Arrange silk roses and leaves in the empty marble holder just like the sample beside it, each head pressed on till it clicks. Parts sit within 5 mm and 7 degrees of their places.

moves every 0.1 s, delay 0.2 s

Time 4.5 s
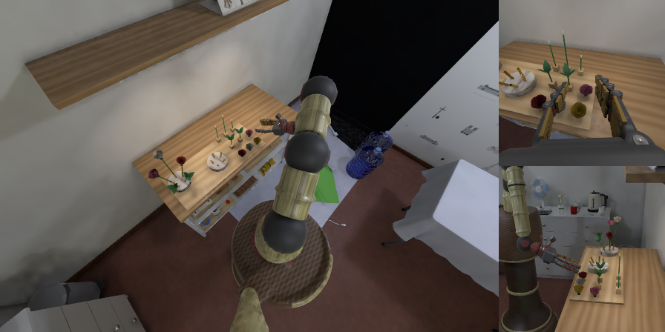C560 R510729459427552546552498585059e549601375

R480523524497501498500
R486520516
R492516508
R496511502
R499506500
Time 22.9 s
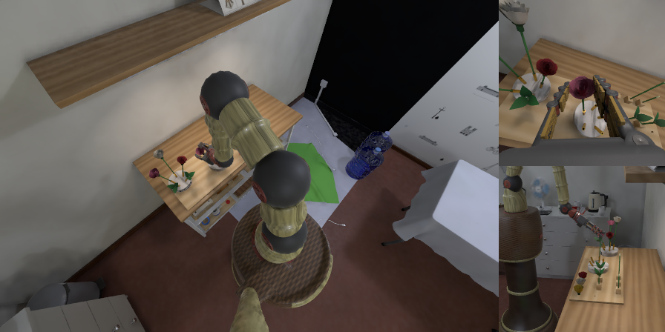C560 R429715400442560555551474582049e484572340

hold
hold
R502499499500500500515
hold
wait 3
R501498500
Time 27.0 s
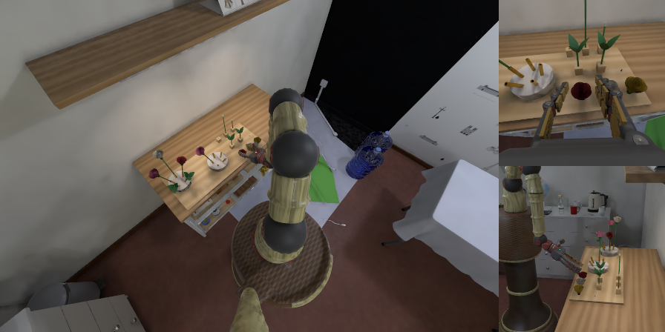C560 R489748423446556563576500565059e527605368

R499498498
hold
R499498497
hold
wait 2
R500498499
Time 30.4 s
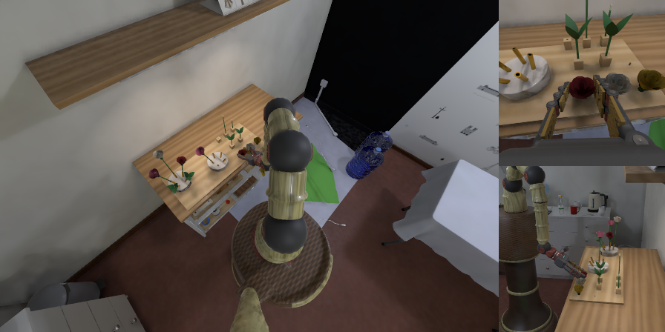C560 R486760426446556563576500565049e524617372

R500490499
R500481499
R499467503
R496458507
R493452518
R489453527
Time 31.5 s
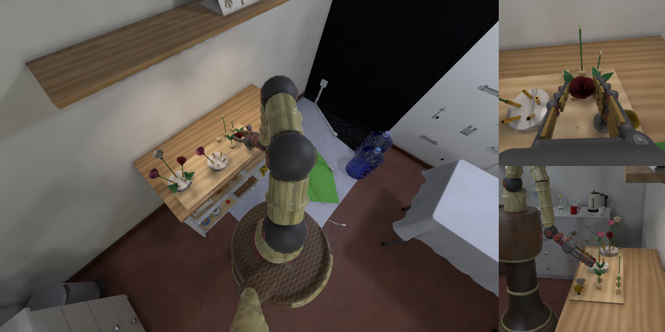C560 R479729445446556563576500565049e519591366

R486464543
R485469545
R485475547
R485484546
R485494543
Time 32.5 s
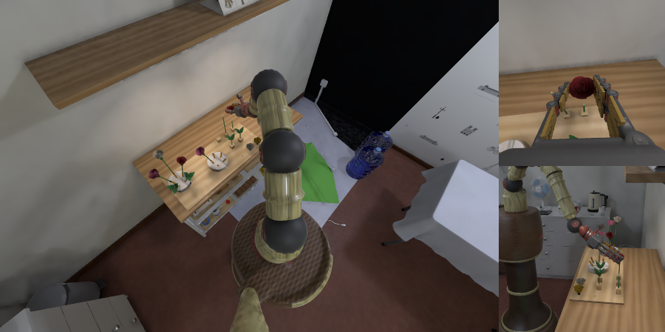C560 R467717483446556563576500565049e513595374

R500503497
R500501498
hold
hold
hold
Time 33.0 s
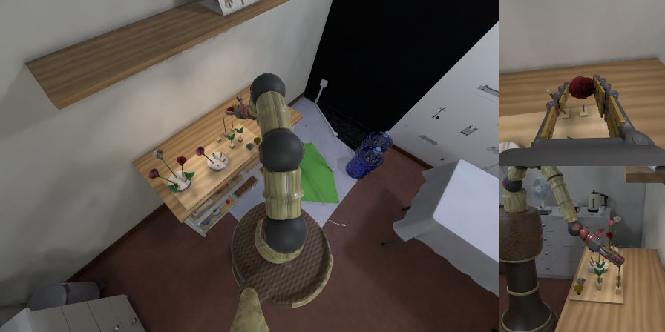C560 R467720483446556563576500565049e512597375

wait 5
R500501498
R499504498
R499510498
R499513499
R500515498
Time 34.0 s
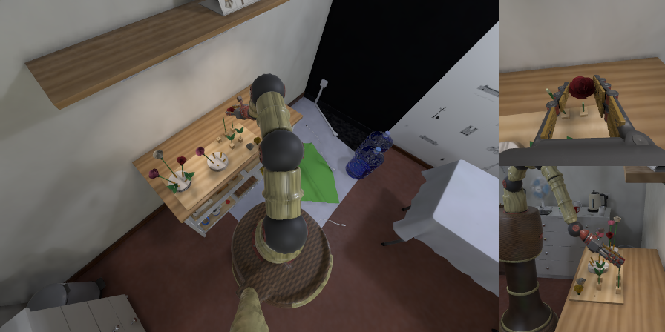C560 R467721483446556563576500565049e512599375

R500514498
R500511498
R500508498
R500506497
R500504498
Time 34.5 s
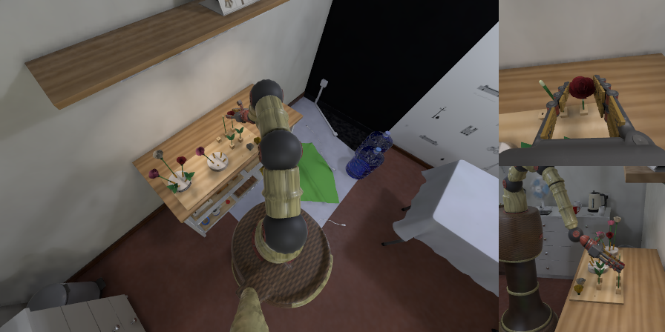C560 R467729483446556563576500565049e512605377

R500502499
R500502499
hold
hold
hold
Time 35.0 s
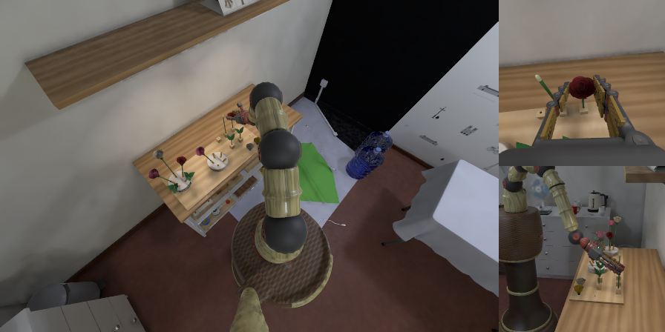C560 R467732483446556563576500565049e512607378

R500499498
R500501498
R500503498
R500503498
R500503498
R500503498
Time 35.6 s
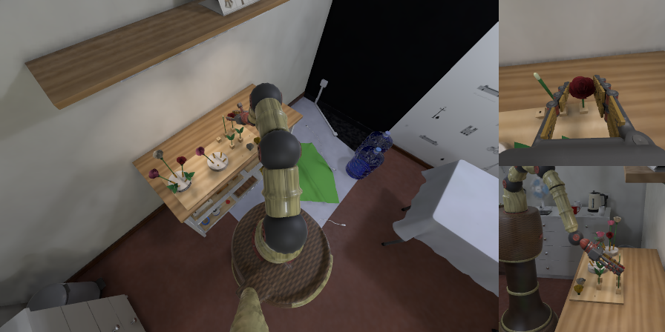C560 R467733483446556563576500565049e512608378

R500505498
R500506498
hold
R500506497
hold
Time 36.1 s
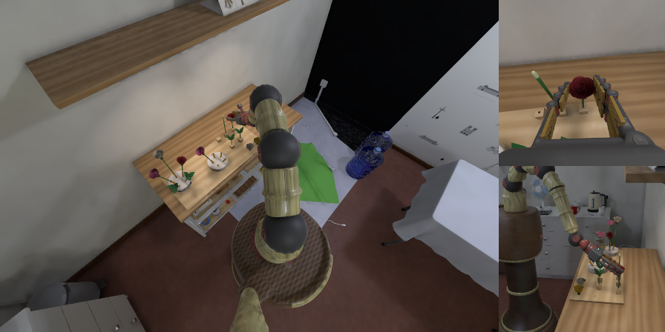C560 R467733484446555563576500565049e512610379

hold
R500498497
R500488496
R500470497
R500453496500500501500
R499446487499500502500
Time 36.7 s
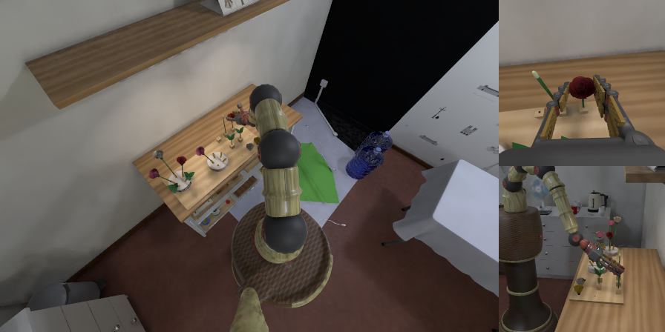C560 R467732483446556563576500565049e512605377

R498449476497499503500
R496455465495499505500
R494461458494499506500
R493468451493500507500
R493472447493499507500
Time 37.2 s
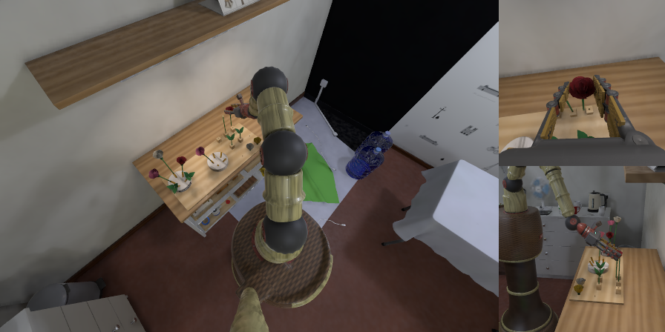C560 R466709474444556561576507564049e513583367

R493480443493499507500
R494489442493499506500
R494500444494499506500
R494509449494499506500
R494517460495499505500
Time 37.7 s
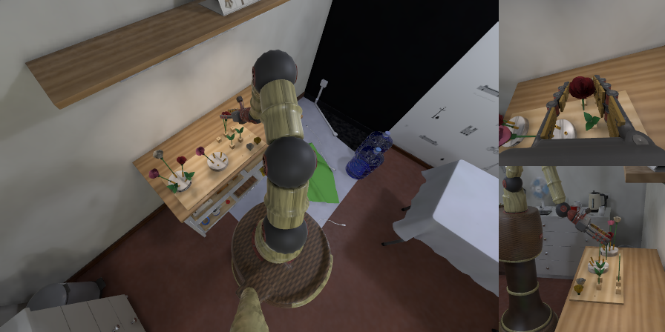C560 R463699445437556554575523562049e513569356

R495519472
R496518483
R497512491
R498507495
R499503497
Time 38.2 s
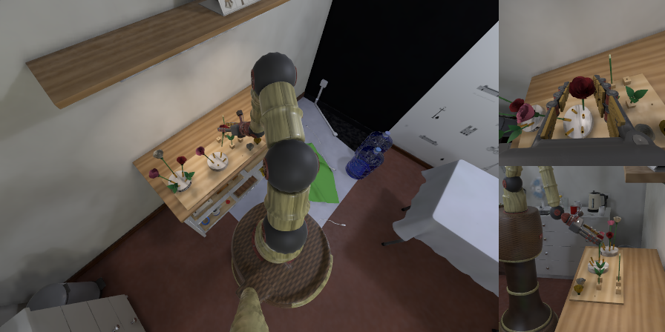C560 R461707433434555551573529562049e512573356

Re498503509
hold
hold
hold
hold
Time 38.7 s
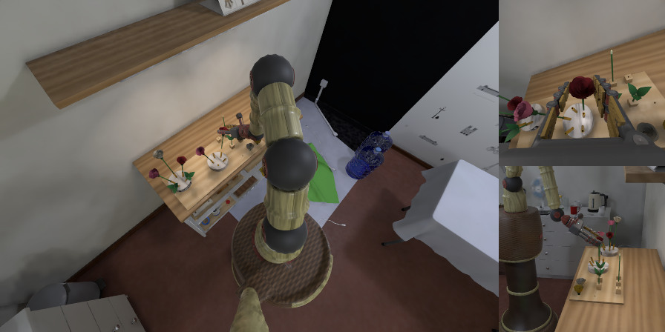C560 R460709432434556551573529562049e512573357

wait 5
R500499498
R500501497
R499503496500500501500
R499504495
R500504495
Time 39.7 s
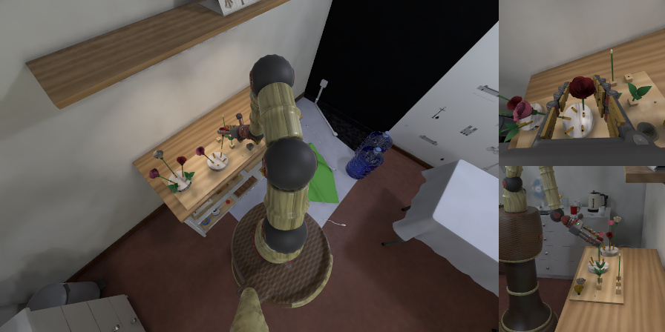C560 R460710432434555551573530562049e512574358

R500503495
R500504496
R499504496
R499504497
R499504497
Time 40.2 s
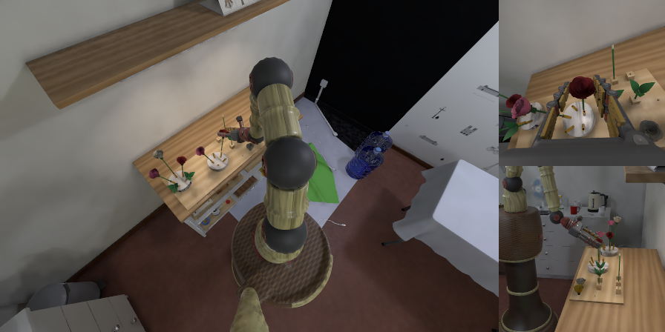C560 R460713430434555551573530562049e512576359

R499504497
R498504497
R498504497
R499504497
R499504497
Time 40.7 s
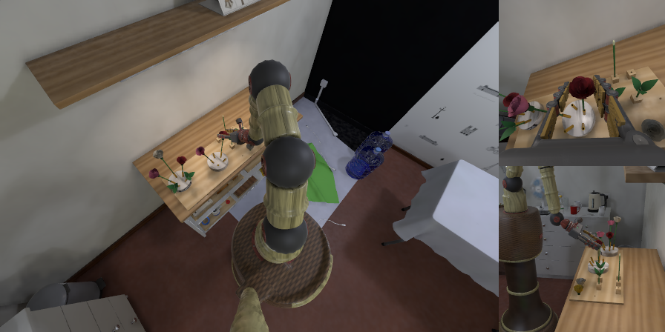C560 R459716430434555551573530562049e511579360

R499504497
R498504497
R499504497
R499504498
R500504498499500501500
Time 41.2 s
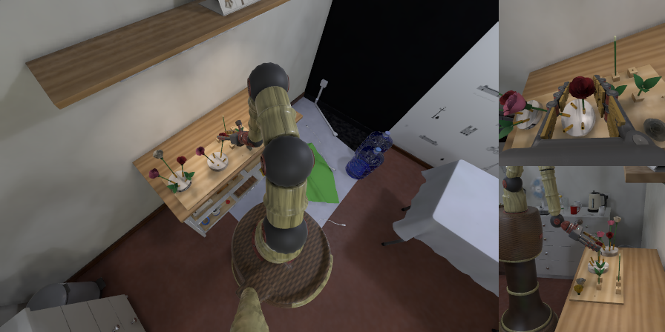C560 R459719429434555551573529562049e510581361

R500504498
R500504498
R499504497500500501500
R499504497
R499505497
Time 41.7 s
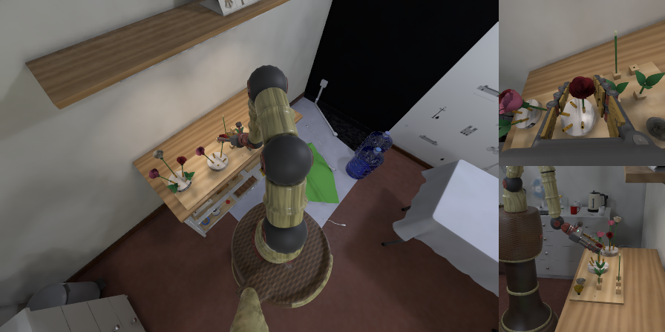C560 R459722429433555551572531562049e510584363

R499505498499500501500
R500504498
R500504498
R499504497
R498504497
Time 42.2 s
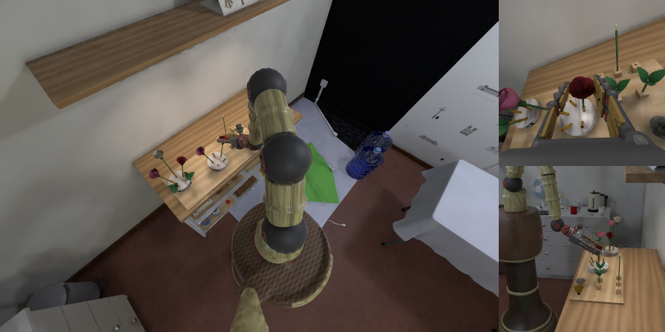C560 R458725428433555550572532561049e510586364

hold
hold
hold
R500500497500500500515
hold
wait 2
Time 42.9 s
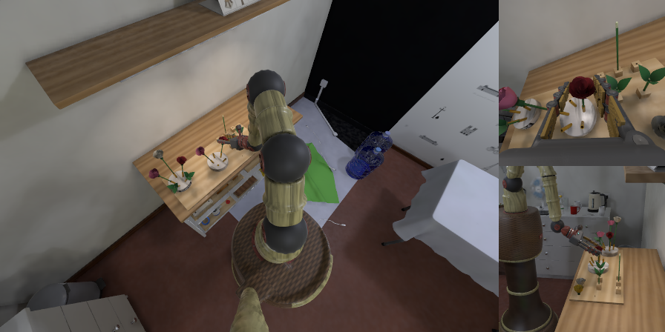C560 R458726428433554551572532561049e509588365

hold
hold
hold
hold
hold
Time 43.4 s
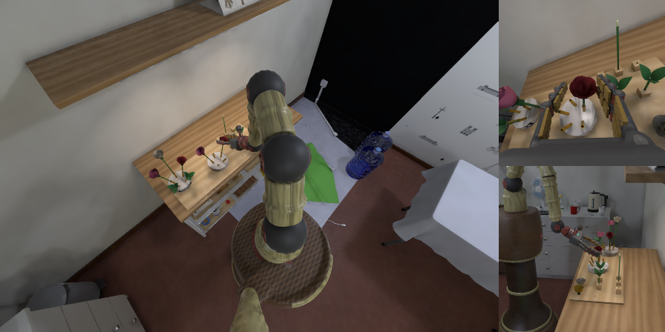C560 R458726428433554550572532561064e510588365

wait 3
R503496496
R509492492
R517486487500500500495
R525480482
R534481484502500499500
R542490489504499496500
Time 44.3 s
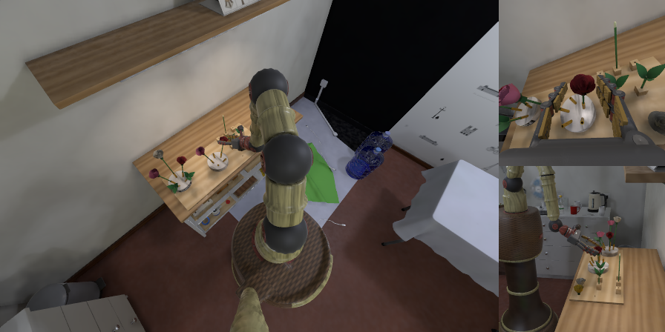C560 R463723424433555550572532561064e514583361

R547503499506499494500
R550515508507499493500e531515510
R549524514508499492500e531523516
R547529518509499491500
R542533518509499491500
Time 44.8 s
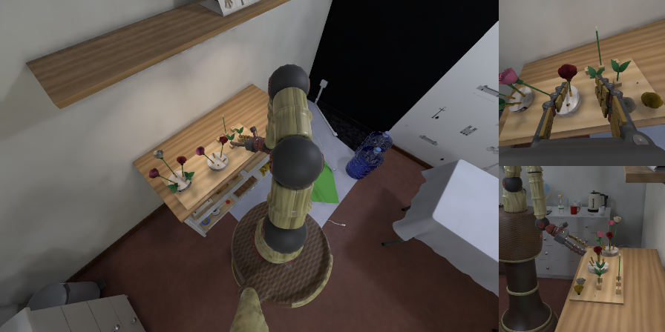C560 R487725425437555555573519565059e529585363

R536534518509499492500
R527533516507500493500
R517530514504500495500
R507523510502500497500
R500516505
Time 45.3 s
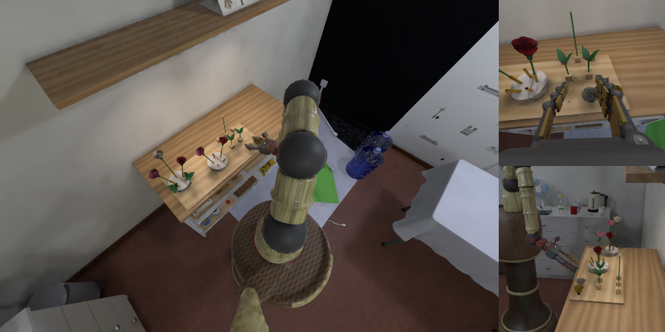C560 R502741433442555560573503568059e539602369

R498510502
R498505501
R499502500
hold
hold
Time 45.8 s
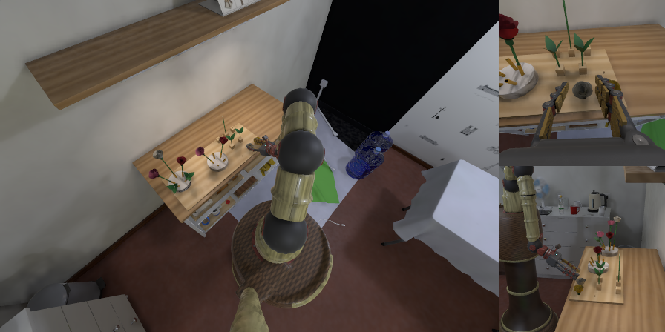C560 R502749435443555561573501568059e539608371

hold
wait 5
R498501500
R497505502501500500500
R495511504
R495514505
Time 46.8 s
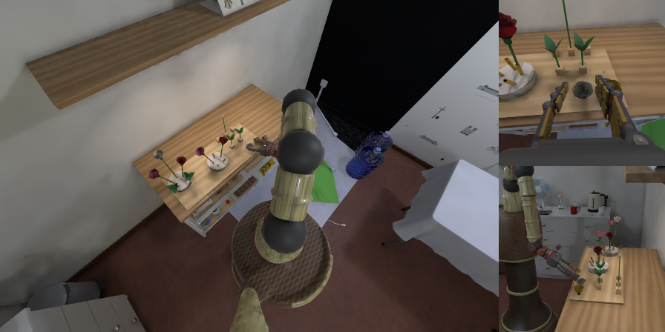C560 R502750436443555561573500568059e538609372

R495516504
R495515504
R496513503
R497510502
R498506501
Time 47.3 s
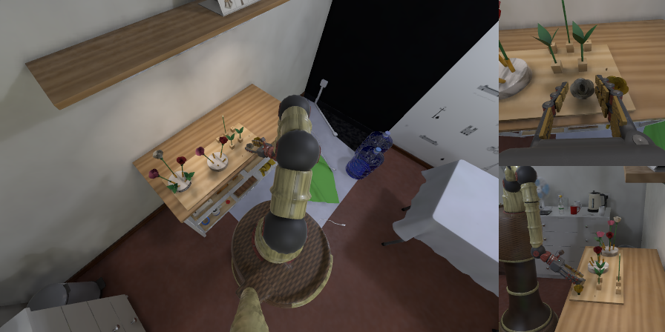C560 R499758439443555561573500568059e536617374

R498503500
hold
hold
R500498498500500500483
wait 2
R500498499
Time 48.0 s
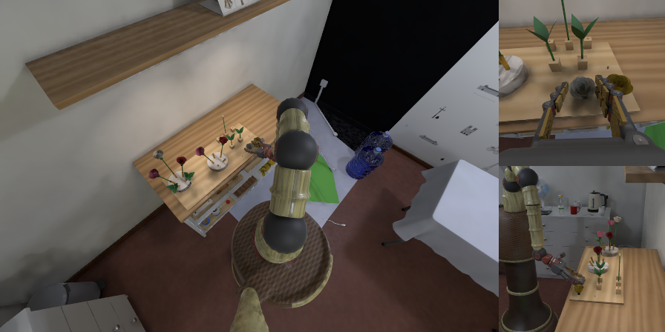C560 R498760439443555561573500568059e536620375

hold
hold
hold
hold
hold
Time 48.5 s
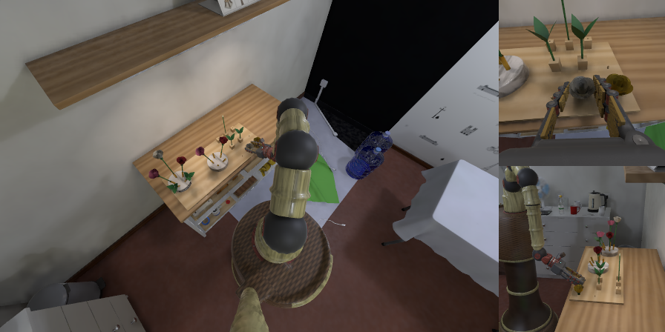C560 R498760439443555561573500568049e536620375

hold
R500491499
R500481499
R497467501
R492457503
R485450508
R480448512
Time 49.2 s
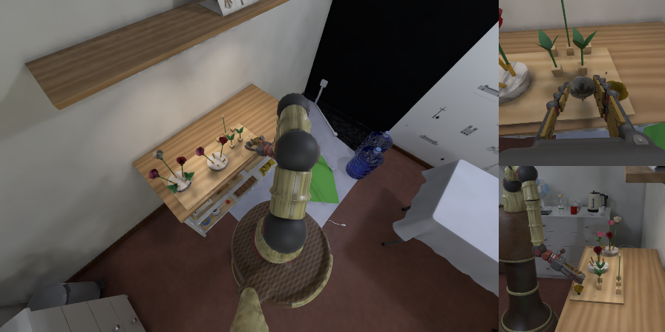C560 R497747440443555561573500568049e534610372

R477449514
R477449515
R476449516
R476450516
R475450516
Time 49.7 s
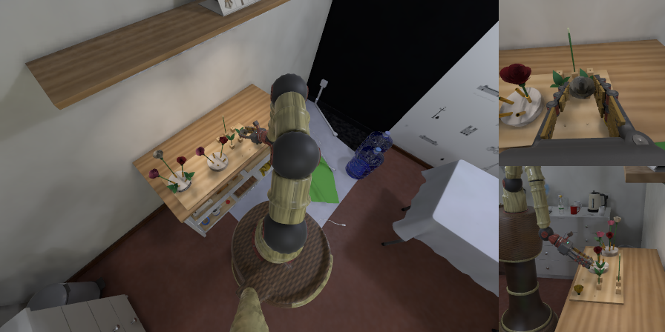C560 R487725447443555561573500568049e526589367

R475451516
R473451518
R471454518
R469457521
R467461523501500501500
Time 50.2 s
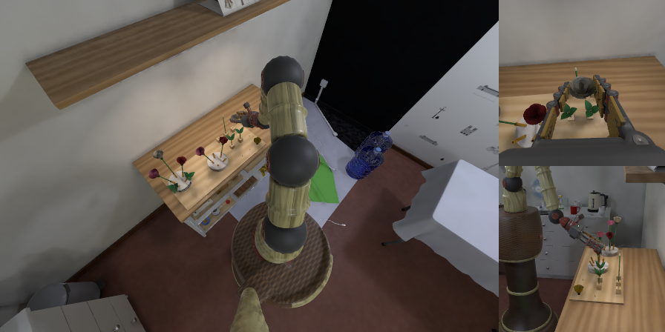C560 R474702457443555561573500568049e517574360

R466472524
R467484523
R472499518
R479508513
R490513506
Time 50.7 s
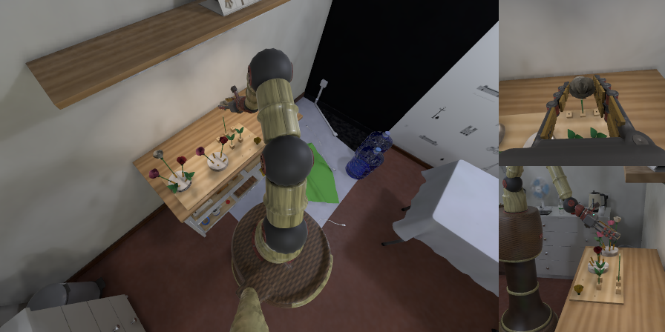C560 R458691469443555561573500568049e509572360

R497511501
R500507498
R500503497
R500500498
hold
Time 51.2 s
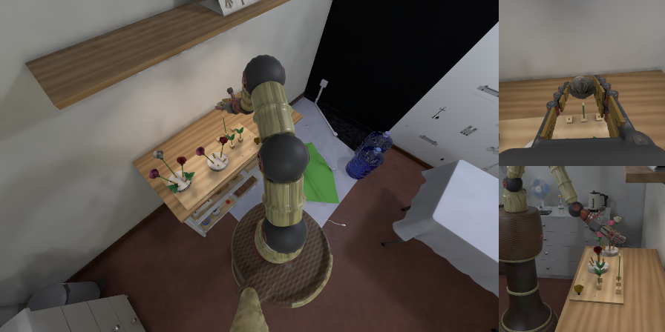C560 R455697471443554561573500568049e507577363

hold
hold
hold
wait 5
R499501498
R499505498
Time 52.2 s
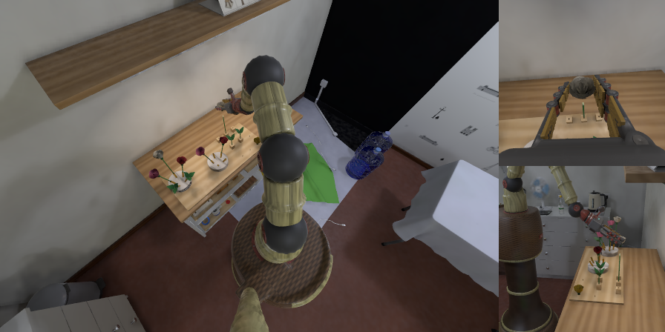C560 R455697471443554561573500568049e508577363

R499510498
R500513499
R500515498
R501514498
R500511498
